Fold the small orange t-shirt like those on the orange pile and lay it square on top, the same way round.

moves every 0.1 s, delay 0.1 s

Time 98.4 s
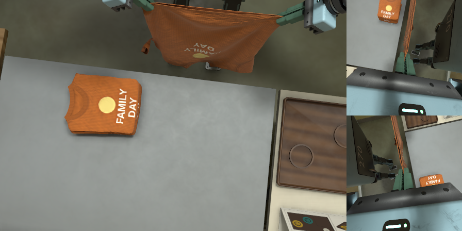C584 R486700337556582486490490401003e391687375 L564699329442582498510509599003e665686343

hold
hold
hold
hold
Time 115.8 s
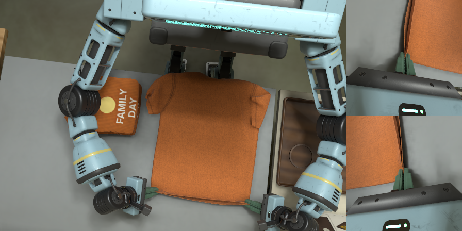C584 R488798216559581505489513401003e430755287 L566798208444581517510486599003e624755270

hold
hold
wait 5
R500500500500500500506
R499500499
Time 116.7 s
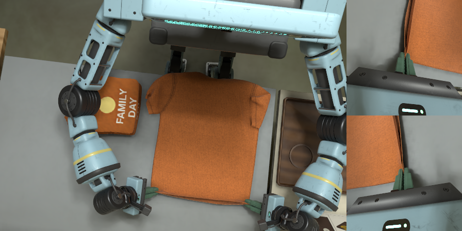C584 R488798216559581505489513401003e430755287 L566798208444581517510486599003e624755270

R499499497501500500511
R499498496
R499498497500499500508
R500498497
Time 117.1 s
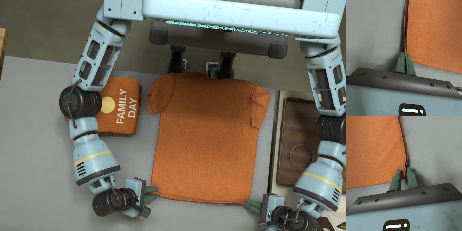C584 R487798215559581506490514402023e431755286 L566798208444581517510486599003e624755270

R500498497
hold
hold
hold
R497492499500502501503
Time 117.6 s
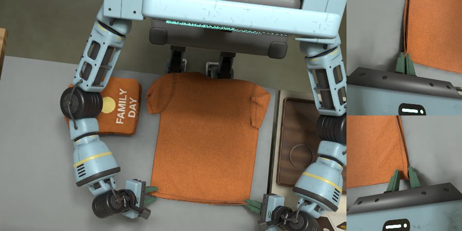C584 R487797214559581506490514401025e432754285 L566798208444581517510486599003e624755270

R494484499500503502505 L499499499500499499500
R492476500500504503500 L499498499500499498500
R492473502501505503500 L499497500501498497500
R496474504503508503500 L499497499502495496500
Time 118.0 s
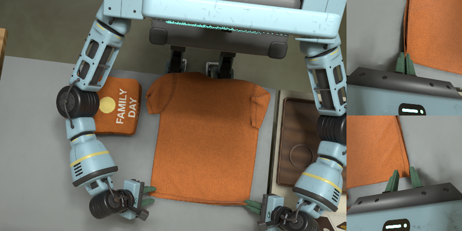C584 R485791214557582504486514402030e429751286 L565798208445582517509486599003e624754270

R502478508505511503503 L500498499503491494500
R509481514507512502500 L500498499504489494500
R515482520508512502500 L499498499504488494500
R520484526508513502500 L499498499504487493500
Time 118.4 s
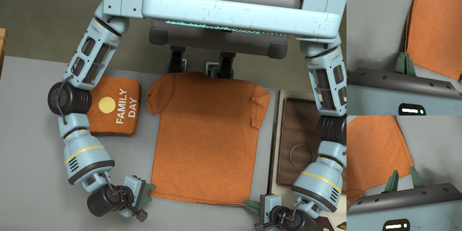C584 R486780218553585501471519406033e424748287 L565796208450585514496482598003e625753270

R524486530508513502503 L499498499504487493500
R527488534509513501500 L499499499504488494500
R530488537509513501500 L499499499504488494500
R531489539508513502500 L499499499504487493500
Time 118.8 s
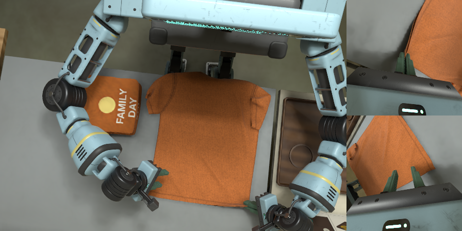C584 R496774231551586501453529417036e421747289 L565796207456589510475477594003e625752269

R533490539508513502503 L499498499505487493500
R534493539509513501500 L499499500505487494500
R533495538509512501500 L500499499504488494500
R532496535508512502500 L500500499504488493500
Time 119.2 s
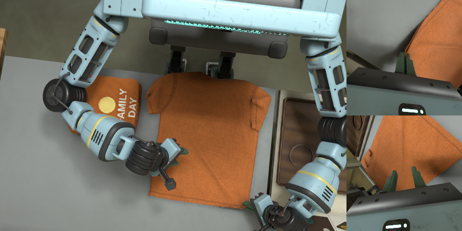C584 R510770248549587502437537432039e422747289 L564795207463592509455474586003e624750268

R531497533508513502500 L499500500504487493500
R530500530508513501500 L499500500503487495500
R529501528508513501500 L499500499502486496500
R529503527507513502500 L499500499502485496500
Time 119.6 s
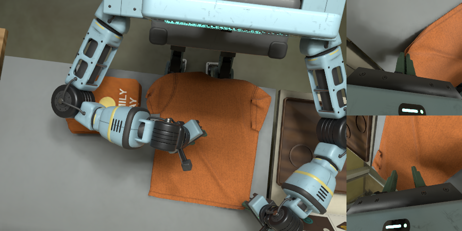C584 R523769263547588503424542450039e429748285 L564795207470595508437475574003e622749267

R530505527507514502500 L499500500502485495500
R531506526507514501500 L500500500502486495500
R531508526507513501500 L500500500502486496500
R532510526507513501500e530505491 L500500499502486496500
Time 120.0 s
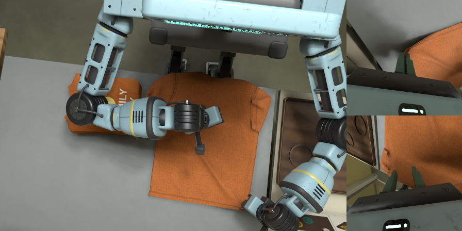C584 R536771275545589502415544471039e439750280 L564795206475597504421477557003e621748266

R533511525507513501500 L499500499502485496500
R532512525507513502500 L499500500501485496500
R532513524507513502500 L500500500501486496500
R530514521507512501500 L500500500502487496500
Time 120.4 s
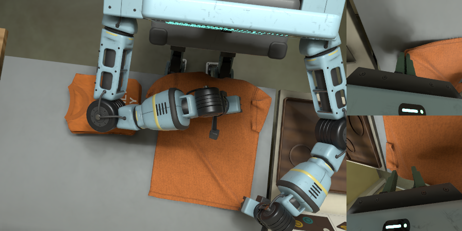C584 R550776286544590503410544493039e454753277 L563795206480598502409481538003e621748266

R526513518506510501500 L500500500502489496500
R519510514504508501500 L499500500501492497500
R514508509502506500500 L500500500501494498500
R507504504
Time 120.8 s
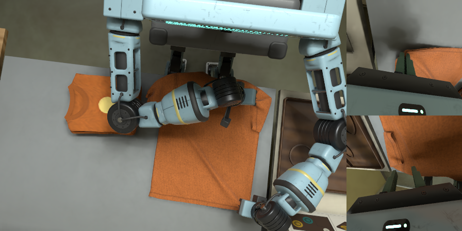C584 R562782294542590504410542511039e467758278 L563795206485599501403485522003e619748265

hold
R500500500
R500500500
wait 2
Re498492497
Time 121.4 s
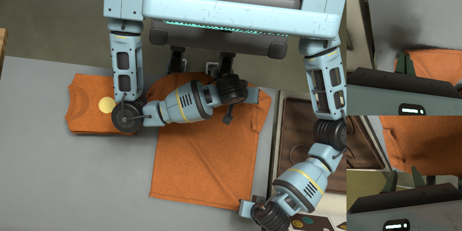C584 R564783295543590504410542513039e468759278 L563795206486599502403486519003e619748265

Re496480492
Re495471489
R500500500501500500500e495468489
Re496468491
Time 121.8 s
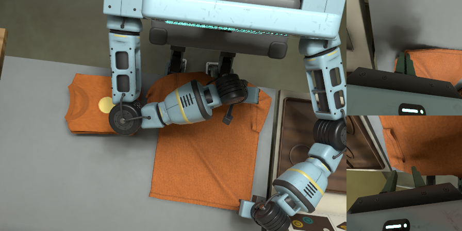C584 R564783295543590503410542513039e467751275 L564795206486599502403486519003e619747265

Re497468492
Re498468493
R499500500e499477496
hold
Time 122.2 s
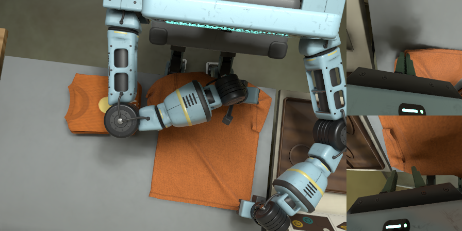C584 R564783295543590504410542514039e466737272 L563795206486599502403486519003e619748265

hold
hold
R502502499500500502500
R504506499500499505500
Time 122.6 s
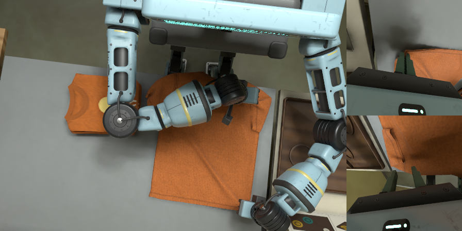C584 R564783295543590504410542514039e466735271 L563795206486599502403486519003e619747265

R507509499499498507500 L500500500
R509512498499498509500
R511514498499498512500
R511515498500498512500
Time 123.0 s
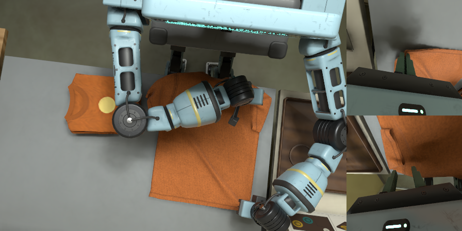C584 R566786295534594504406533511039e473734271 L563795206486599502403486519003e619747265

R508509499500499508500e520505503
R503503499e507515503
Re500519503
R502503499499499501497e503518504
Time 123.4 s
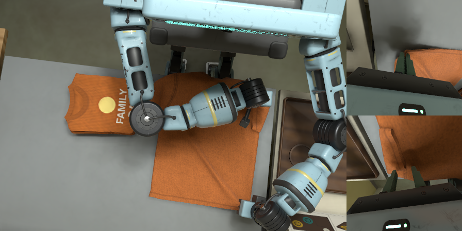C584 R570790294522598505403521510039e482736273 L564795206486599502403486519003e619748265

R506508499499499506500e515514506
R508510499500499508500
R507508499500499507500
R504505499500499504500
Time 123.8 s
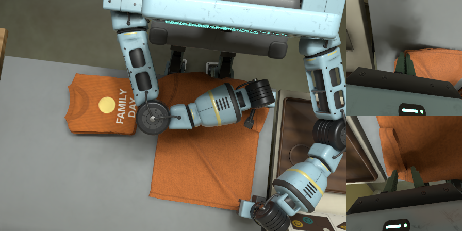C584 R572793294515599504401514508036e488742275 L563795206486599501403486519003e619747265

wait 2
R500500500
hold
R500501500
R500503500
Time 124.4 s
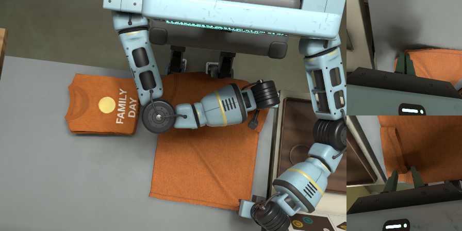C584 R573794294511599505401511507036e490742276 L563795206486599502403486519003e619747265

R500505500499500501500
R500506500
R501505500500500500500
R500505500
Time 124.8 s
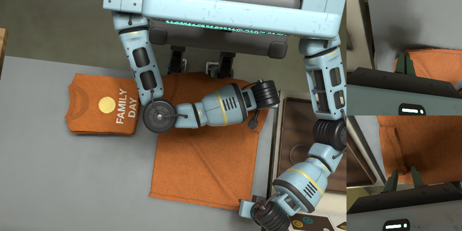C584 R573796294510599504401510507036e491742276 L563795206486599502403486519003e619747265

R500505500
R500505500
R501505500
R500505500
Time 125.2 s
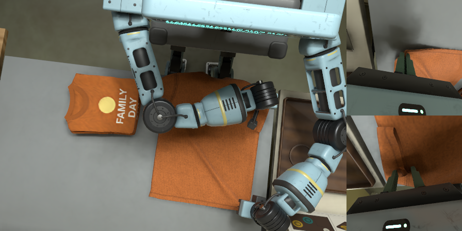C584 R573798294511599504401510507036e491743276 L563795206486599502403486519003e619747265

R500505501
R500500500
hold
hold
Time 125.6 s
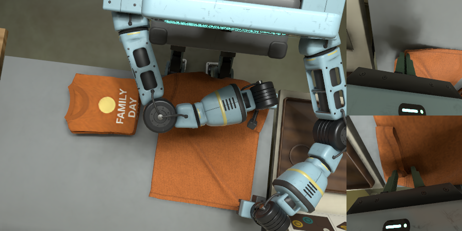C584 R573799294511599504401510507036e491744276 L563795206486599501403486519003e619747265

hold
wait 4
R500500500500500500492
hold
hold
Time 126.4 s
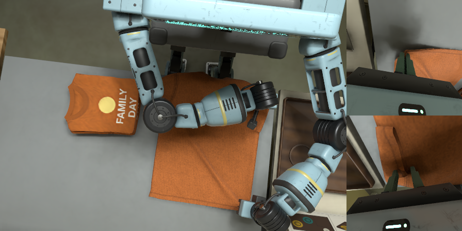C584 R573799294511599504401510508028e491744276 L563795206486599502403486519003e619747265

hold
R500500501500500500495
hold
hold
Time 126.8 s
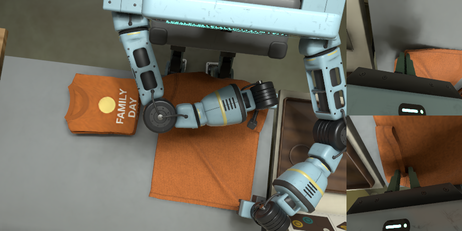C584 R573799294511599504401510508023e491744276 L563795206486599502403486519003e619747265

R500501500500500500493
hold
hold
hold
R500500500500500500495
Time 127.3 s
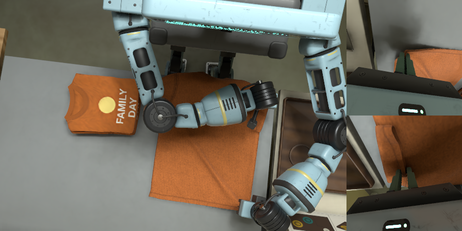C584 R573799294511599504401510508016e491744276 L563795206486599502403486519003e619747265

hold
R500500500500500500495
R500500500500500500495
hold
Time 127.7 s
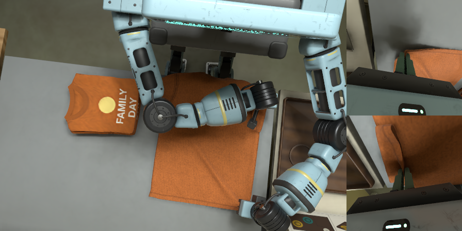C584 R573799294511599504401510508005e491744276 L563795206486599502403486519003e619747265

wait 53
R500498499
R499494499500500499500
R498490499500500498500
R498487499499500497500
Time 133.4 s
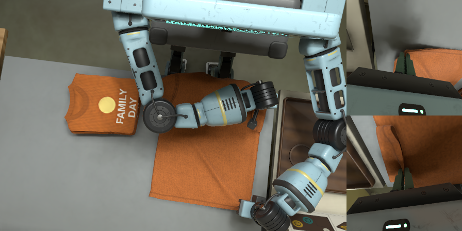C584 R573798294511599504401511507005e490743276 L563795206486599502403486519003e619747265

R498486499499500497500
R498487499500500497500
R498489499500500497500
R499493499500500498500
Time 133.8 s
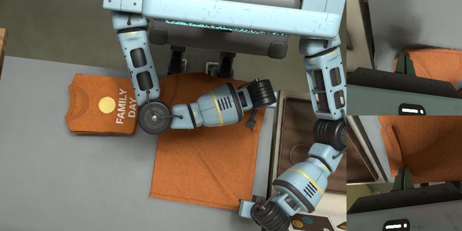C584 R572792293516599503401516507005e487741275 L563795206486599501403486519003e619747265

R499497499
R500499500
hold
hold
hold
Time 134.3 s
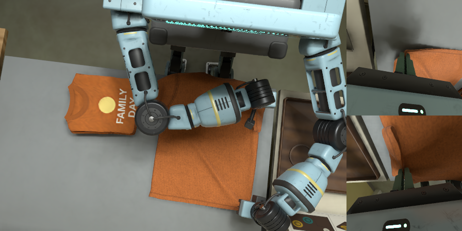C584 R571790293517598503402517507005e486741274 L563795206486599502403486519003e619747265

hold
R500502500
R501504501500500501500
R502507501501500502500
R502510501501500503500
R502511501500500503500
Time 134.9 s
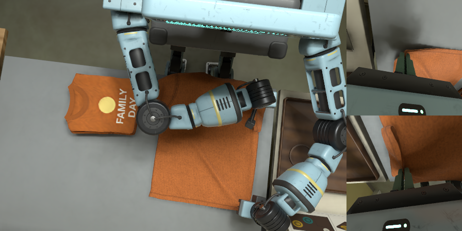C584 R572792293516599504402516507005e487741275 L563795206486599502403486519003e619747265

R502511502500500503500
R502508501
R501506501500500501500
R501503500500500501500
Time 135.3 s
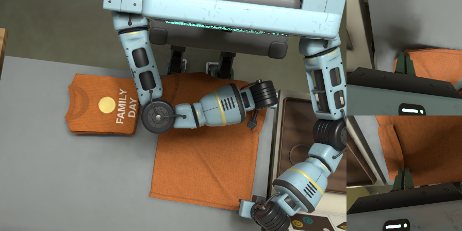C584 R573796294512599504401512508005e490743276 L563795206486599502403486519003e619747265

hold
hold
hold
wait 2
R500500500500500500514
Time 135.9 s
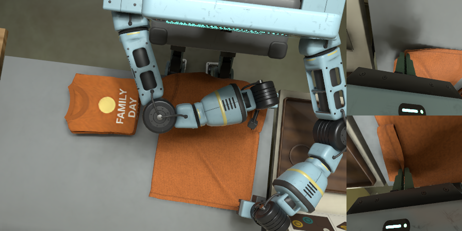C584 R573797294511599504401511508005e491743276 L563795206486599502403486519003e619747265

hold
hold
hold
hold
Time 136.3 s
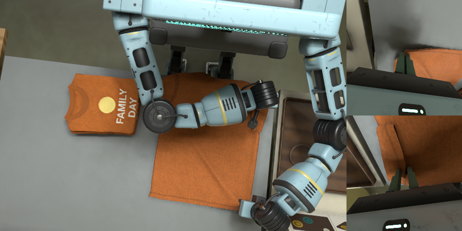C584 R573797294511599504401511508019e491743276 L563795206486599502403486519003e619747265

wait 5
R500501502
R500502503500500500491
R500502502500500500491
R500501500500500500492
R500500500500500500495
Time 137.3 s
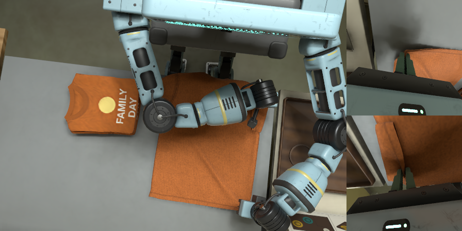C584 R573798295511599504401511508009e491743276 L563795206486599502403486519003e619747265

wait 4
R500500500500500500490
hold
hold
hold
R499496500500500499500
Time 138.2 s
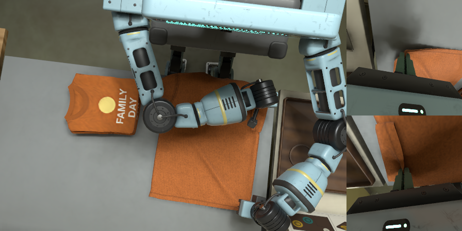C584 R573798295511599504401511508004e491743276 L563795206486599502403486519003e619747265

R497492499500500498500
R495488499500500497500
R493485499500500496500
R493483498500500496500
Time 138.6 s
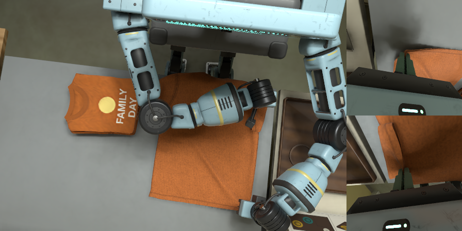C584 R571794294515599504401515508004e488742275 L563795206486599502403486519003e619747265

R493483498500500496500
R495486499500500497500
R497490500500501498500
R498495500
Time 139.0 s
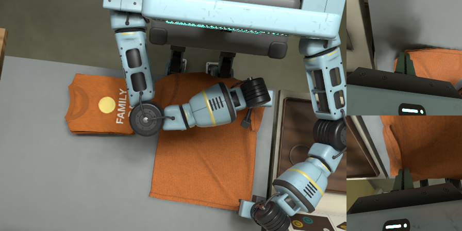C584 R569787294520598504402520508004e483740274 L563795206486599502403486519003e619747265

hold
hold
hold
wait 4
Re501511503
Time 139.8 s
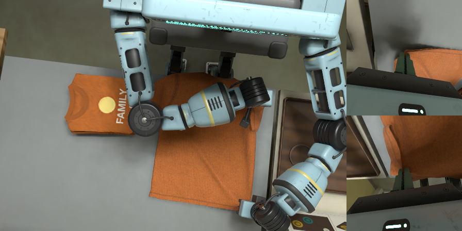C584 R568786294521598503402520508004e482740273 L563795206486599502403486519003e619747265

Re501519505
R501501500e502519505
R503503500e504509503
R504506501499500501500e506499501
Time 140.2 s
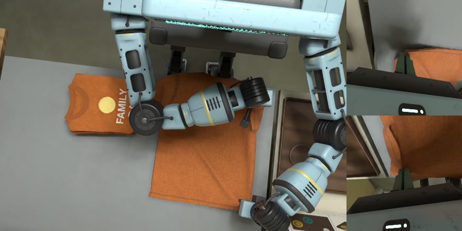C584 R569787294521598504402520508004e482746275 L563795206486599502403486519003e619747265

R507509501500499503500e511496501
R509513501500499504500
R510515500500500504500
R510515500500500504500
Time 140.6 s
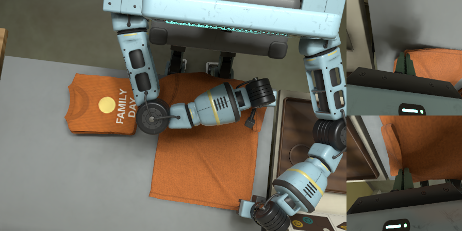C584 R572791294516599504402516507004e487746276 L563795206486599502403486519003e619747265

R509512500500500504500
R506508500
R503504501500500501500
hold
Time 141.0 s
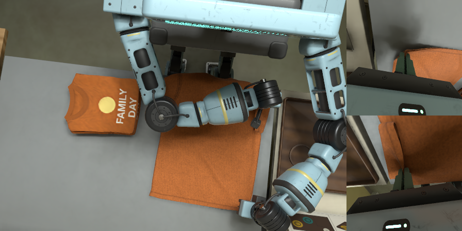C584 R575796294512599504401511507004e493747278 L563795206486599501403486519003e619747265

R500500500
hold
R500500500500500500526
R500499500
R500497500e501505502
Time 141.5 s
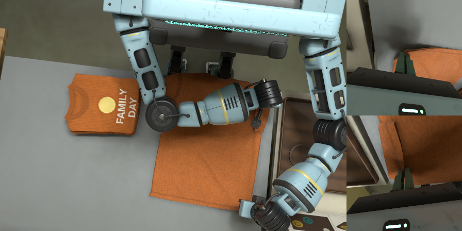C584 R575796294511599504401511507013e493747278 L563795206486599501403486519003e619747265

R500495500e501508503
R500495500e501507503
R500496500e501504502
R500497500
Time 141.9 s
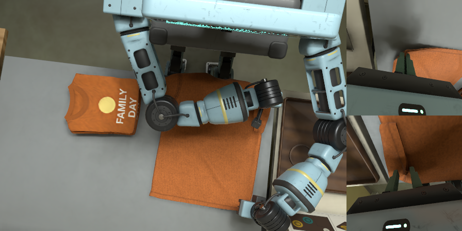C584 R575794294511599504401511507030e493749279 L563795206486599501403486519003e619747265

R500498500
hold
hold
hold
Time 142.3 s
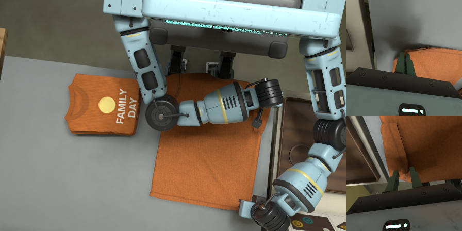C584 R575793294511599504401511507030e493750279 L563795206486599502403486519003e619747265

R500499500500497500500
R500498500499495499500
R500496500499492498500
R500494500499490498503
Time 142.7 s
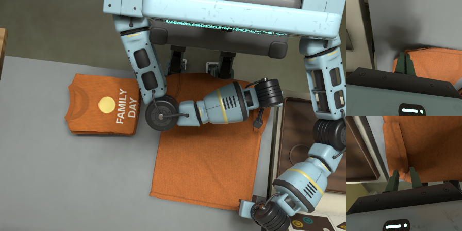C584 R575793294512599503401512502030e493749279 L563795206486599502403486519003e619747265

R500493500498488498500
R500493499498486497500
R500495499498485497500
R500498499497485498500
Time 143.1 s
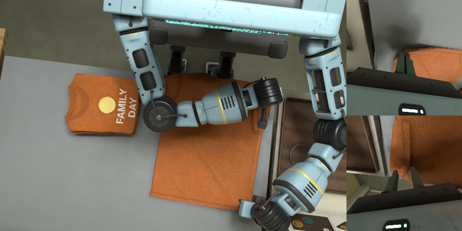C584 R575790294515599504403516482033e492747278 L563795206486599501403486519003e619747265

R500499500497485498500
R500499500497485498500
R500500500497485498500
R501500500497485498500
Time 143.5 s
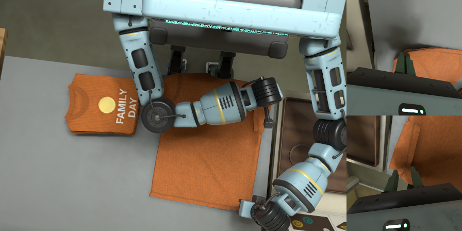C584 R575789294517598503410517459033e491746277 L563795206486599501403486519003e619747265

R501500500497486498500
R500500499497486499500
R500500499497485499500
R501499500497485498500
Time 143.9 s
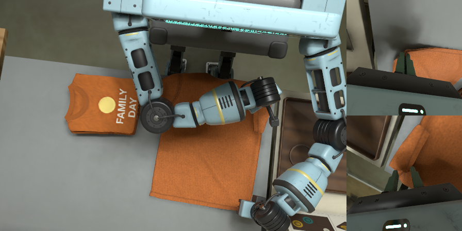C584 R576789294519598502422516440033e490745276 L563795206486599501403486519003e619747265

R501499500497485498500
R501500499496485498503
R501500499496485498500
R501500500497486498500
